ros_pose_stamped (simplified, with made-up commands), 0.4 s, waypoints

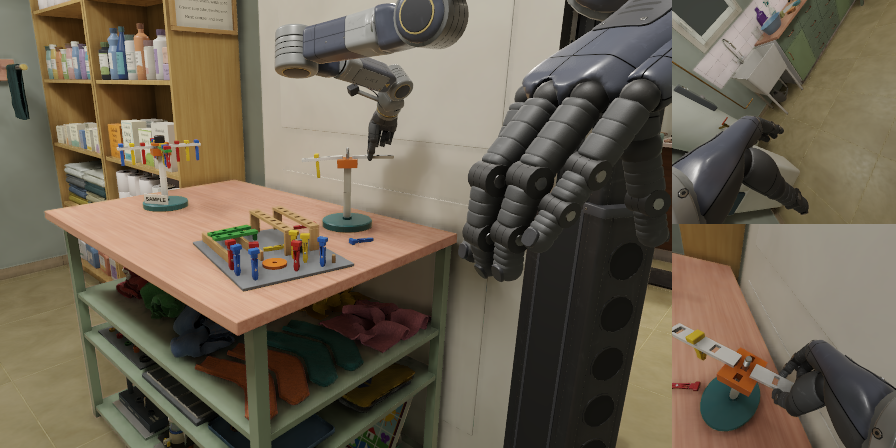R 19 -680 1010, 17 -9 -98, -29 -96 3, 8, tips 16 31 124, 16 63 125, 7 45 63, -10 43 56, -22 42 51. L 284 405 1130, 0 0 -100, -100 0 0, 96, tips 15 12 123, 21 -106 124, 4 -106 125, -13 -107 122, -28 -104 102. Base. Camera 486 626 1215, -26 -92 -28, -96 27 0
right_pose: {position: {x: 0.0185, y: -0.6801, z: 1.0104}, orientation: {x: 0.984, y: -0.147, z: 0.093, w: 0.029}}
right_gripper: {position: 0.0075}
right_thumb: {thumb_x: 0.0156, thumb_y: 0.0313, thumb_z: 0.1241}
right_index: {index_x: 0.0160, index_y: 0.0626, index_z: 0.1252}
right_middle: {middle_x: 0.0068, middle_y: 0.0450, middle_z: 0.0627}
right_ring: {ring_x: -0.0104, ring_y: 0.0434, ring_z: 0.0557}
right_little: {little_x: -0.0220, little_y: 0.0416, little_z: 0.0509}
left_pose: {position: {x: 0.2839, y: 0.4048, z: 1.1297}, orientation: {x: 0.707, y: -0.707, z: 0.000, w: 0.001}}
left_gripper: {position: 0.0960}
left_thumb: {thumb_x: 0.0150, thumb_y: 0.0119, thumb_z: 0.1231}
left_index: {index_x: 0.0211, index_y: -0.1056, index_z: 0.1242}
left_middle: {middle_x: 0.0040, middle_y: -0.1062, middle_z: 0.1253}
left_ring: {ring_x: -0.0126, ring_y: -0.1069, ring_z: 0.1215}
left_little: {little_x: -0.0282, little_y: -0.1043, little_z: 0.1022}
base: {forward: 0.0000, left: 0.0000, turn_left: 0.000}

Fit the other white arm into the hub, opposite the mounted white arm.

right_pose: {position: {x: 0.0162, y: -0.6956, z: 1.0101}, orientation: {x: 0.995, y: -0.019, z: 0.100, w: 0.017}}
right_gripper: {position: 0.0000}
right_thumb: {thumb_x: 0.0166, thumb_y: 0.0434, thumb_z: 0.1203}
right_index: {index_x: 0.0173, index_y: 0.0506, index_z: 0.1214}
right_middle: {middle_x: 0.0068, middle_y: 0.0451, middle_z: 0.0627}
right_ring: {ring_x: -0.0107, ring_y: 0.0437, ring_z: 0.0554}
right_little: {little_x: -0.0216, little_y: 0.0415, little_z: 0.0509}
left_pose: {position: {x: 0.2842, y: 0.4047, z: 1.1296}, orientation: {x: 0.707, y: -0.707, z: 0.000, w: 0.002}}
